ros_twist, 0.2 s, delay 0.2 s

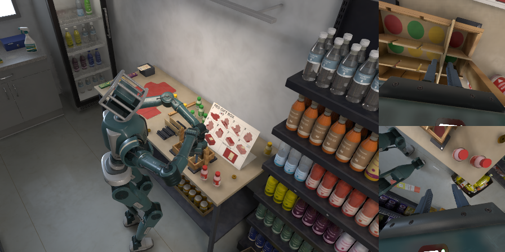R 349 -279 1082, 0 -1 -100, 92 -38 0, 48. L 483 -95 927, 0 -1 -100, 32 -95 1, 25. Base. Camera -105 -1332 2331, 29 70 -65, 93 -36 3

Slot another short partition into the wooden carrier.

right_twist: {linear: {x: 0.000, y: 0.000, z: 0.000}, angular: {x: 0.00, y: 0.00, z: 0.00}}
right_gripper: {position: 0.048}
left_twist: {linear: {x: 0.029, y: 0.169, z: 0.085}, angular: {x: 0.00, y: -0.01, z: -0.67}}
left_gripper: {position: 0.026}
cmd_vel: {linear: {x: 0.000, y: 0.000}, angular: {z: 0.00}}
